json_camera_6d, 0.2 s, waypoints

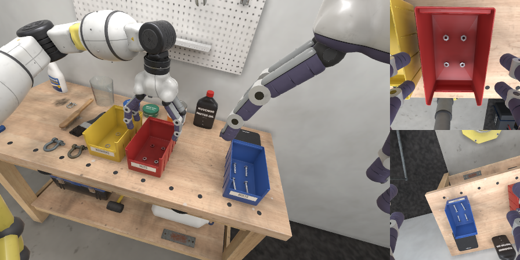R 173 31 289, -16 76 62, -88 -40 26, 202, tips 29 -117 235, 29 116 235, -29 116 235, -29 -116 235. L -163 -16 743, -16 77 62, 97 25 -6, 161, tips 29 93 235, 29 -93 235, -29 -93 235, -29 93 235. Camera 1532, 16 -76 -62
{"right": {"position": [0.173, 0.031, 0.289], "rotation": [-0.452, 0.505, -0.735, -0.877, -0.401, 0.265], "gripper": 0.202, "thumb": [0.029, -0.117, 0.235], "index": [0.029, 0.116, 0.235], "middle": [-0.029, 0.116, 0.235], "ring": [-0.029, -0.116, 0.235]}, "left": {"position": [-0.163, -0.016, 0.743], "rotation": [0.202, -0.591, 0.781, 0.966, 0.250, -0.060], "gripper": 0.161, "thumb": [0.029, 0.093, 0.235], "index": [0.029, -0.093, 0.235], "middle": [-0.029, -0.093, 0.235], "ring": [-0.029, 0.093, 0.235]}}

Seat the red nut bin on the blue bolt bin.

{"right": {"position": [0.173, 0.031, 0.289], "rotation": [-0.452, 0.505, -0.735, -0.877, -0.401, 0.264], "gripper": 0.202, "thumb": [0.029, -0.117, 0.235], "index": [0.029, 0.116, 0.235], "middle": [-0.029, 0.116, 0.235], "ring": [-0.029, -0.116, 0.235]}, "left": {"position": [-0.165, -0.011, 0.747], "rotation": [0.201, -0.591, 0.781, 0.966, 0.251, -0.058], "gripper": 0.161, "thumb": [0.029, 0.093, 0.235], "index": [0.029, -0.093, 0.235], "middle": [-0.029, -0.093, 0.235], "ring": [-0.029, 0.093, 0.235]}}
